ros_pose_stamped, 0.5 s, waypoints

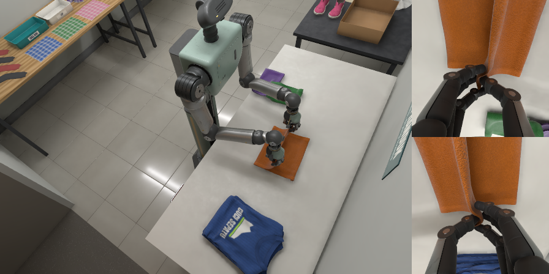R 491 -159 904, 10 1 -99, 99 3 10, 2, tips 0 -10 144, 23 -1 146, 0 10 148, -23 -7 143. L 479 87 905, 11 0 -99, -99 -6 -11, 1, tips 0 7 144, 23 0 144, 0 -12 147, -23 9 141. Base. Camera 686 -824 2266, -38 38 -84, 83 53 -14
right_pose: {position: {x: 0.4907, y: -0.1587, z: 0.9042}, orientation: {x: 0.694, y: 0.719, z: 0.039, w: 0.033}}
right_gripper: {position: 0.0018}
right_thumb: {thumb_x: 0.0000, thumb_y: -0.0096, thumb_z: 0.1438}
right_index: {index_x: 0.0230, index_y: -0.0013, index_z: 0.1457}
right_middle: {middle_x: 0.0000, middle_y: 0.0099, middle_z: 0.1476}
right_ring: {ring_x: -0.0230, ring_y: -0.0072, ring_z: 0.1428}
left_pose: {position: {x: 0.4788, y: 0.0871, z: 0.9045}, orientation: {x: -0.726, y: 0.685, z: -0.038, w: 0.037}}
left_gripper: {position: 0.0010}
left_thumb: {thumb_x: 0.0000, thumb_y: 0.0069, thumb_z: 0.1443}
left_index: {index_x: 0.0230, index_y: 0.0001, index_z: 0.1443}
left_middle: {middle_x: 0.0000, middle_y: -0.0118, middle_z: 0.1474}
left_ring: {ring_x: -0.0230, ring_y: 0.0093, ring_z: 0.1411}
base: {forward: 0.0000, left: 0.0000, turn_left: 0.000}

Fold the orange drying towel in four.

right_pose: {position: {x: 0.4926, y: -0.1592, z: 0.9026}, orientation: {x: 0.693, y: 0.719, z: 0.037, w: 0.032}}
right_gripper: {position: 0.0000}
right_thumb: {thumb_x: 0.0000, thumb_y: 0.0114, thumb_z: 0.1324}
right_index: {index_x: 0.0230, index_y: -0.0122, index_z: 0.1401}
right_middle: {middle_x: 0.0000, middle_y: -0.0068, middle_z: 0.1404}
right_ring: {ring_x: -0.0230, ring_y: -0.0120, ring_z: 0.1403}
left_pose: {position: {x: 0.4806, y: 0.0877, z: 0.9029}, orientation: {x: -0.726, y: 0.686, z: -0.039, w: 0.037}}
left_gripper: {position: 0.0000}
left_thumb: {thumb_x: 0.0000, thumb_y: -0.0152, thumb_z: 0.1313}
left_index: {index_x: 0.0230, index_y: 0.0078, index_z: 0.1408}
left_middle: {middle_x: 0.0000, middle_y: 0.0060, middle_z: 0.1410}
left_ring: {ring_x: -0.0230, ring_y: 0.0100, ring_z: 0.1411}
base: {forward: -0.0005, left: 0.0001, turn_left: 0.000}
